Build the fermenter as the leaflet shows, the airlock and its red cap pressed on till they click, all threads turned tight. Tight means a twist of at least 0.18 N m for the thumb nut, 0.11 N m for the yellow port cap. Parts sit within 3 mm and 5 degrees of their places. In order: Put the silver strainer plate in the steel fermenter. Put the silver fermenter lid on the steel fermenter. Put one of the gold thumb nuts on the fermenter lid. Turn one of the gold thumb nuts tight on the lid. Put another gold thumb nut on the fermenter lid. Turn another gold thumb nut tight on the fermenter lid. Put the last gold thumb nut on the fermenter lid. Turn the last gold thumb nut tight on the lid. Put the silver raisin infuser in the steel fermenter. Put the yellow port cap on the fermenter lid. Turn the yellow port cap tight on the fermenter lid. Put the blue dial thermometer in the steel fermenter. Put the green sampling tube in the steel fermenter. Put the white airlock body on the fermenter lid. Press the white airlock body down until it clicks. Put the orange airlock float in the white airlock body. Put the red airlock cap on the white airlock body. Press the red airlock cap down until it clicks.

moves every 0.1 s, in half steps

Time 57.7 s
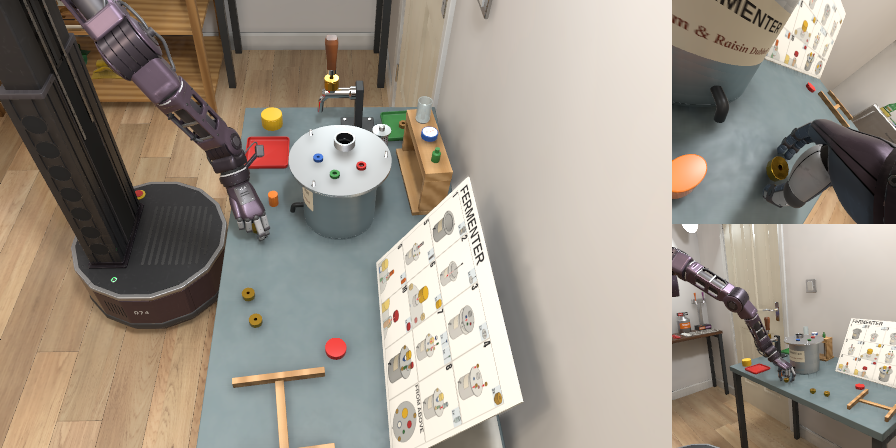C550 R456738450500600500552500414040t512513604i520566606m505566605r492534555l482533550e408637467

Rt500505500i500494500m500495500
hold
Rt500505500i500494500
Rt500505500i500494500m500495500
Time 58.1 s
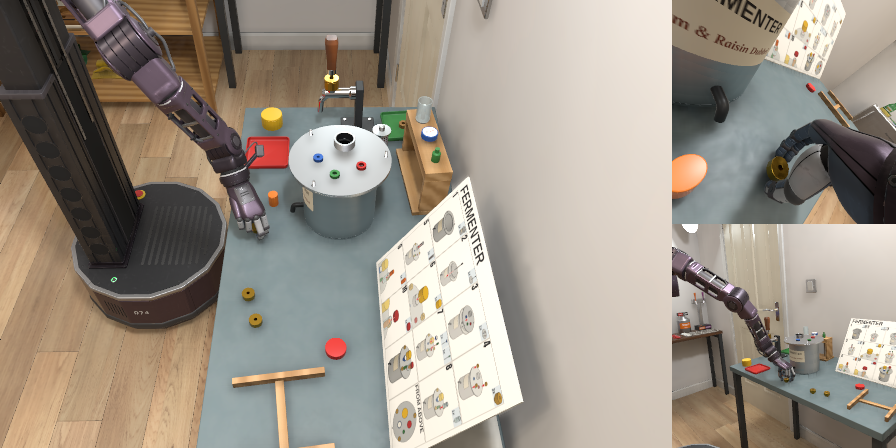C550 R456738450500600500552500414030t512517604i520559606m505561605r492534555l482533550e408637467

Rt500504500i500494500
Rt500504500i500494500m500496500
Rt500504500i500494500m500495500
Rt501500500i500499499
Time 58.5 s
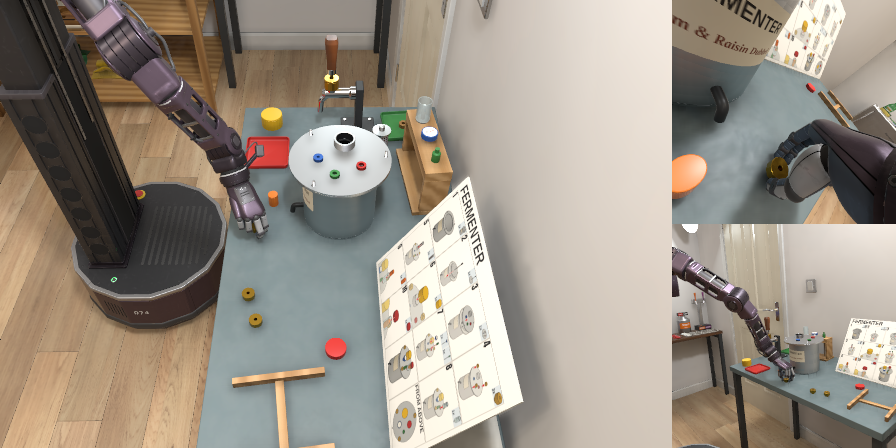C550 R456738450500600500552500414022t512520605i520554606m505556605r492534555l482533550e408637467

Rm500495500
Ri500500499m500495500
Rt500501500m500495500
Rt500505499m500500499
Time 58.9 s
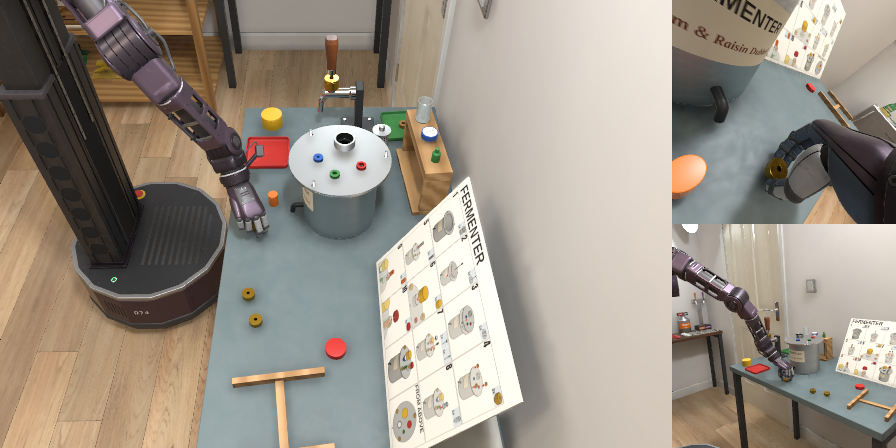C550 R456738450500600500552500414022t513519605i520554605m506552606r492534555l482533550e408637467

Rt500510498i499497500m500499499r500500499l500500499
Rr500500497l501500498
Ri499496499m500497499
Rt501508498i499495498m499495498l501500498
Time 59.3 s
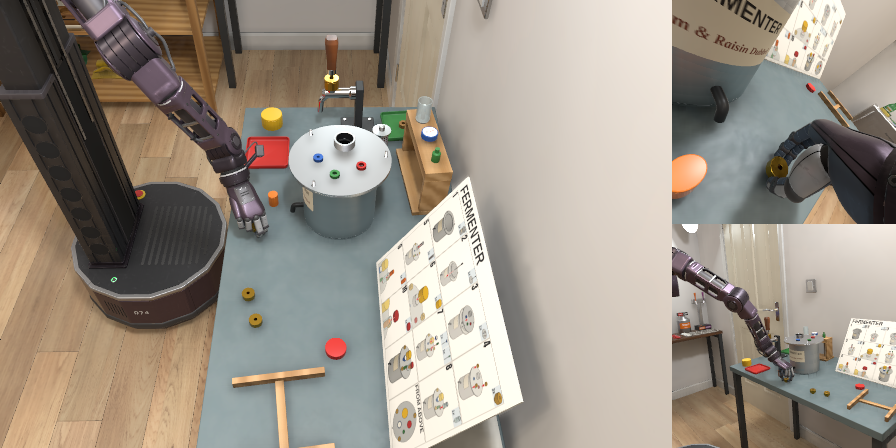C550 R456738450500600500552500414020t513521604i520555606m506553605r492534553l483533548e408637467

Rt501510498i499494498r500500498l500500498
Rr500500498l500500498
Rr500500498l500500498
Rr500500498l500501498
R500488500500498500500
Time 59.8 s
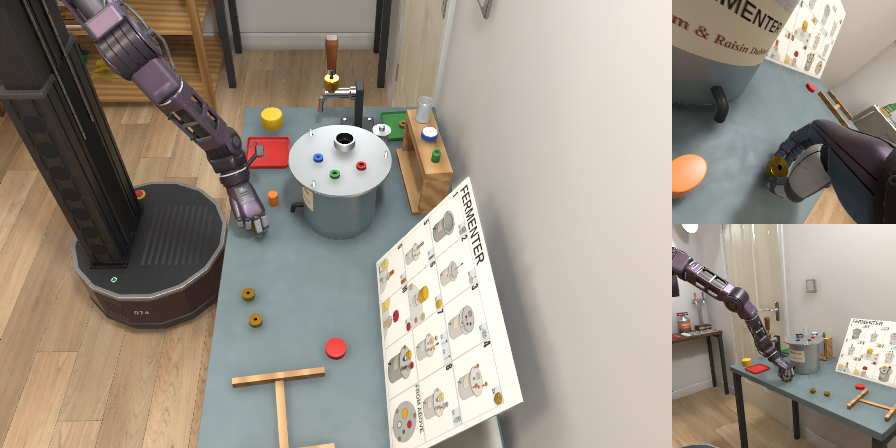C550 R456738450500600500552500414019t513522604i519554605m505552605r492534550l482533545e408637467

R500470500500496500500r500500498l500501498
R499446498499488498500
R501424497500478500500
R504408494500472500500r500501499l500501499
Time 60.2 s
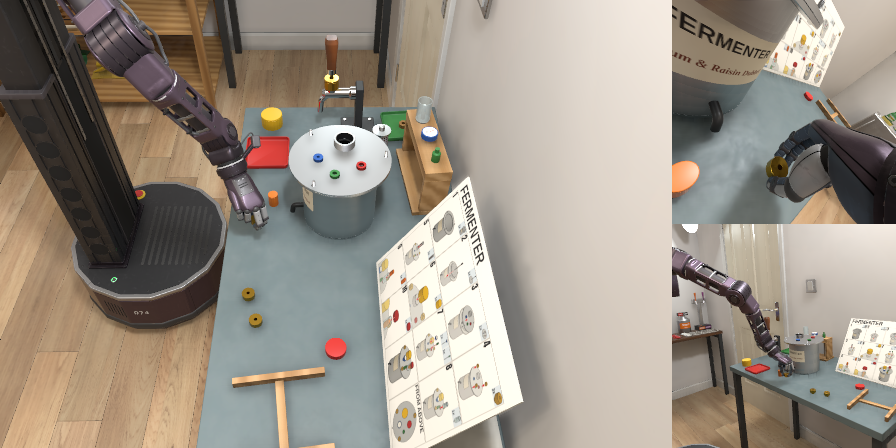C550 R457731449500600500556500417019t513522604i519554605m505552605r492534548l482534544e408628459

R505398493500468500500t500512497i500493498m500495498
R507392492500466500500t501513497m500494498
R509392491500464500500t501514496r499501499
R509392491502464499500t502515496i498491497m500493497e442436444
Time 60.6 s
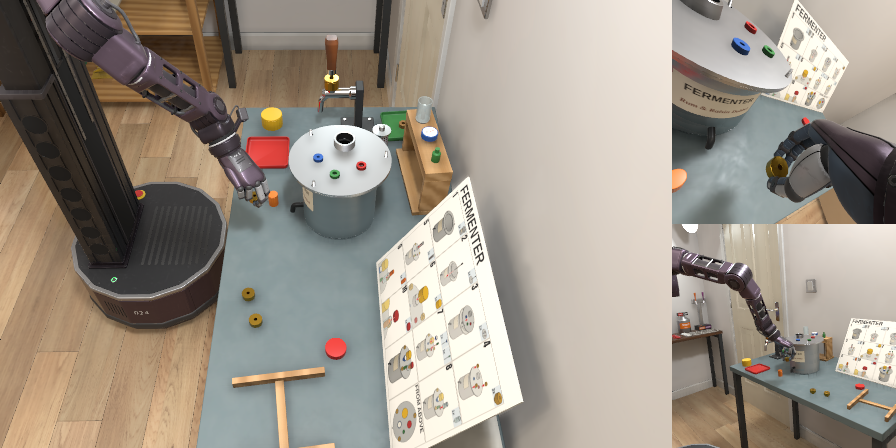C550 R458711447500600500573500432018t512522604i520554605m505552605r492535548l482535543e401612446

R509396491500466500500e437450453
R508402489500468500500r500501500e441454462
R507410492500470500500e453456472
R506424495501474502500e458462478
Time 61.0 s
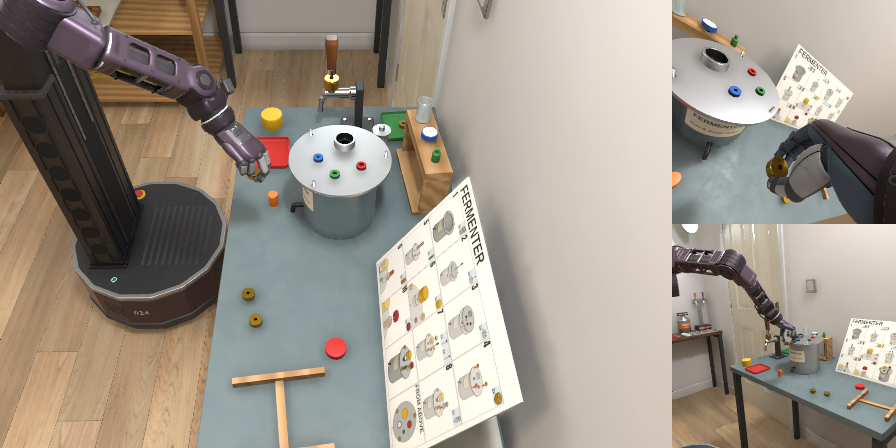C550 R460689445500600500588500452018t512522604i520554605m505552605r491536547l482535543e390602438

R505434496500478500500e465470484
R505448496500482500500
R504458498500486500500
R502472499500490500500
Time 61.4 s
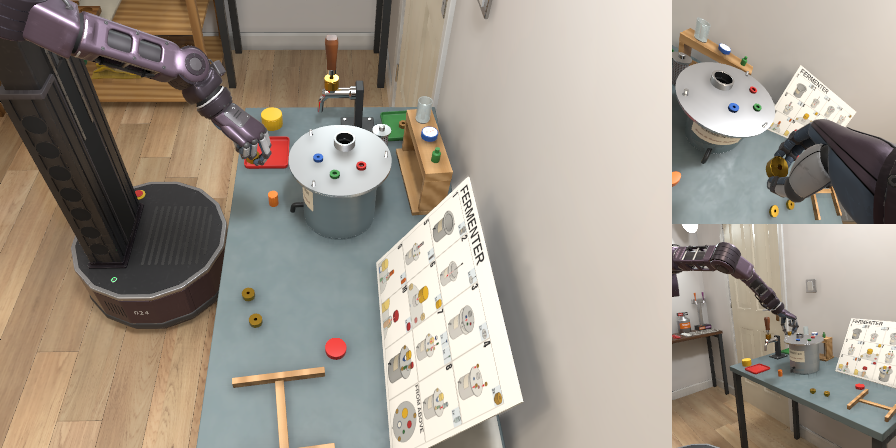C550 R461678444500600500593500464018t512522604i520554605m505552605r492536547l482535543e384598436

R501486502
hold
hold
hold
hold
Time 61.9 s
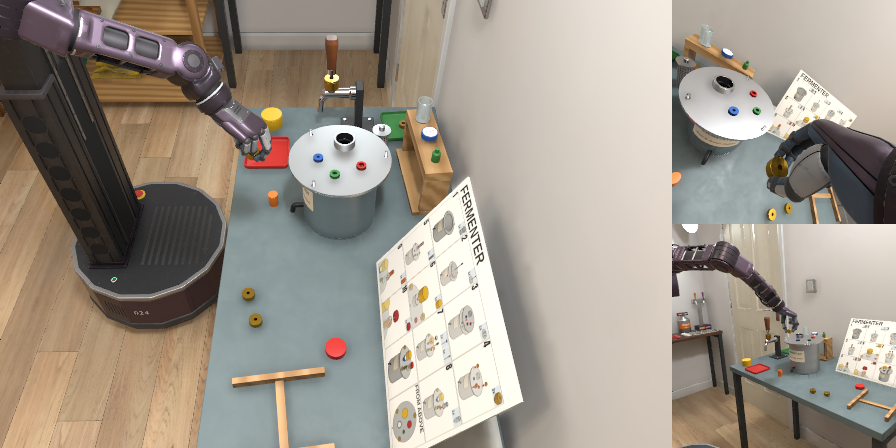C550 R461677444500600500594500466018t512522604i520554605m505552605r492536547l482535543e384597435

B500499501
B501495507
B503486519
B506475533
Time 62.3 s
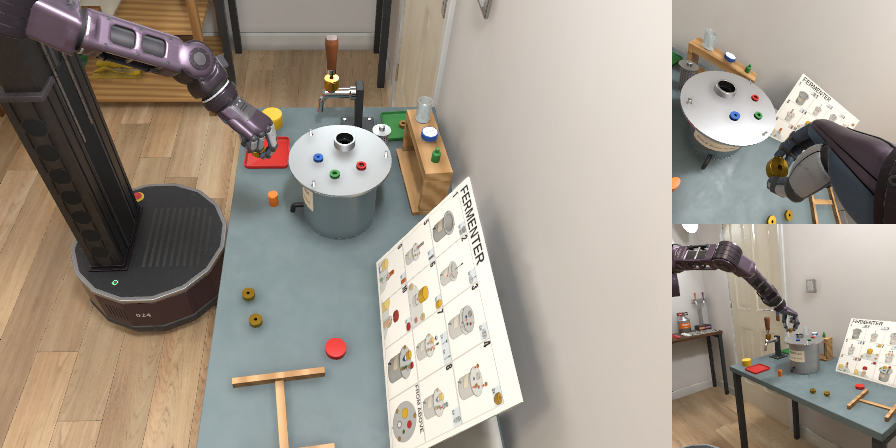C550 R465676445501600500595499470018t512522604i520554605m505552605r492536547l482535543e387597434

B509465546
Rt501513497i499492498m500495498 B511458557
Rt501510498i499493499m500496499 B513453564
B514449569
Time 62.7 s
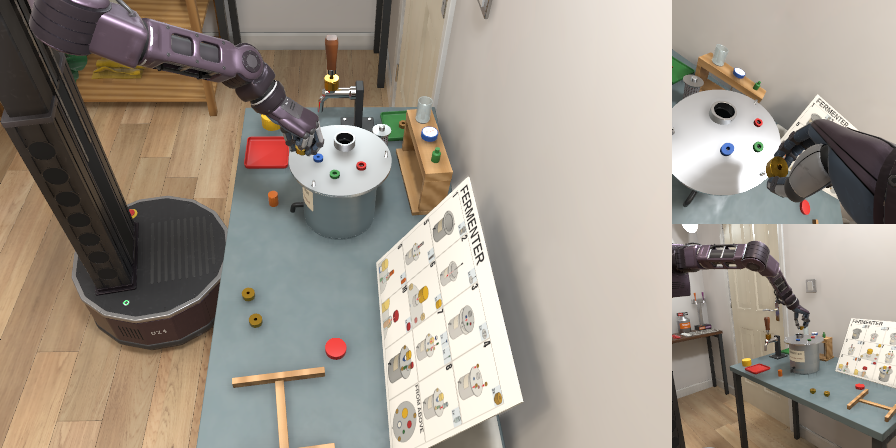C550 R488677449500600500599500486019t512522605i520554606m505552605r492536547l482535543e410597426

B515447572
B515448571
B514451567
B512456559
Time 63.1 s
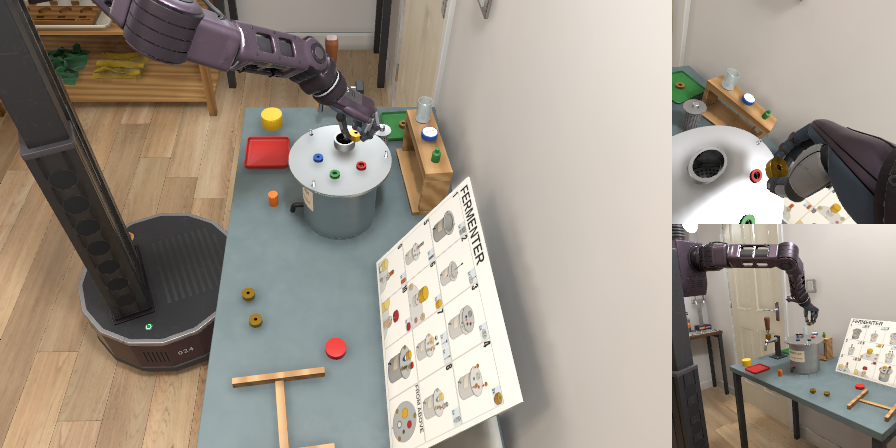C550 R510677458500600500600500505019t512521605i520554606m505552605r492536547l482535543e442597421

B509463550
B507471540
B505481526
B502491512
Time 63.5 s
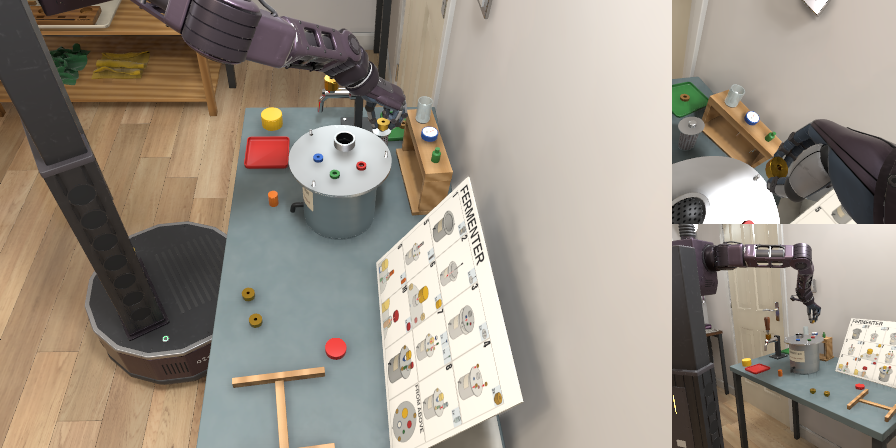C550 R525677467500600500598500517019t512521605i520554606m505552605r492536547l482535543e460597421

hold
hold
hold
hold
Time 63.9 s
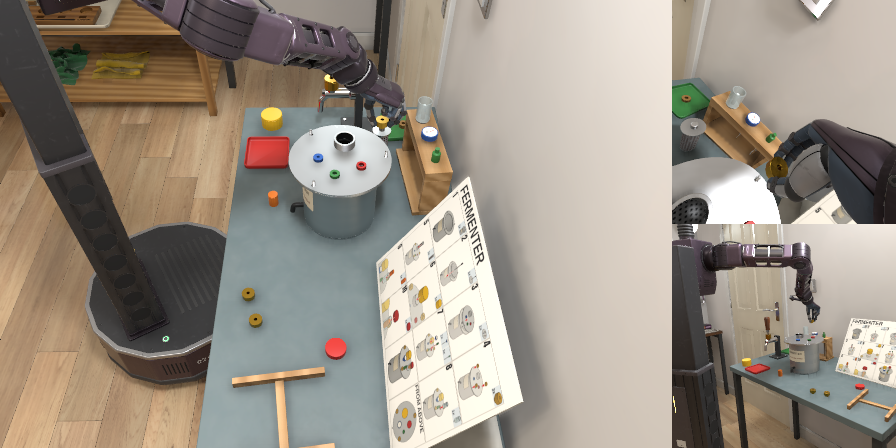C550 R524676468500600500599500517019t512521605i520554606m505552605r492536547l482535543e461597421

hold
hold
hold
hold
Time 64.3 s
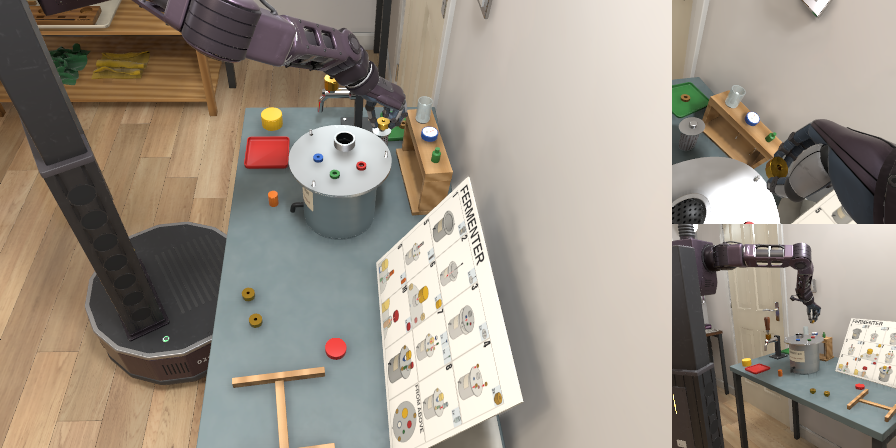C550 R524677467500600500599500517019t512521605i520554606m505552605r492536547l482535543e461597421

R502512499500492500500
R505526497500484500500
R509534496500478500500
R508532498500478500500
